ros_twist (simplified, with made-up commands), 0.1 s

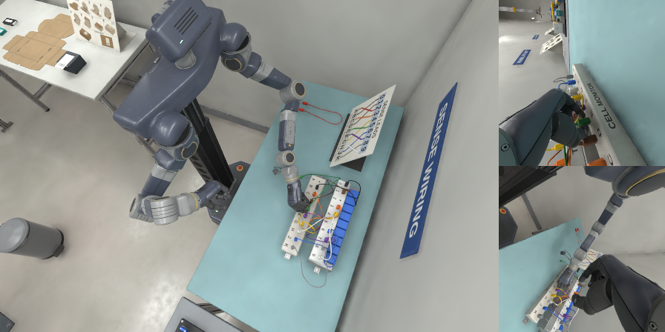R 281 -304 348, 56 10 -82, -18 98 0, 14, tips 15 26 124, 15 68 125, 6 43 74, -10 40 66, -22 39 59. L 523 -121 57, 77 -2 -64, 1 100 -2, 5, tips 12 -34 122, 15 -64 126, 6 -45 63, -10 -43 56, -22 -42 51. Base. Camera 577 -489 1222, -29 35 -89, 89 44 -12

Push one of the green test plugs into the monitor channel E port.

right_twist: {linear: {x: 0.000, y: 0.000, z: 0.000}, angular: {x: -0.02, y: 0.10, z: 0.00}}
right_gripper: {position: 0.014}
right_thumb: {thumb_x: 0.000, thumb_y: 0.000, thumb_z: 0.000}
right_index: {index_x: 0.000, index_y: 0.000, index_z: 0.000}
right_middle: {middle_x: 0.000, middle_y: 0.000, middle_z: 0.000}
right_ring: {ring_x: 0.000, ring_y: 0.000, ring_z: 0.000}
right_little: {little_x: 0.000, little_y: 0.000, little_z: 0.000}
left_twist: {linear: {x: -0.013, y: -0.002, z: 0.027}, angular: {x: 0.00, y: 0.00, z: 0.00}}
left_gripper: {position: 0.011}
left_thumb: {thumb_x: 0.000, thumb_y: 0.000, thumb_z: 0.000}
left_index: {index_x: 0.009, index_y: 0.004, index_z: 0.003}
left_middle: {middle_x: 0.000, middle_y: 0.000, middle_z: 0.000}
left_ring: {ring_x: 0.000, ring_y: 0.021, ring_z: 0.014}
left_little: {little_x: 0.000, little_y: 0.002, little_z: 0.016}
cmd_vel: {linear: {x: 0.000, y: 0.000}, angular: {z: 0.00}}
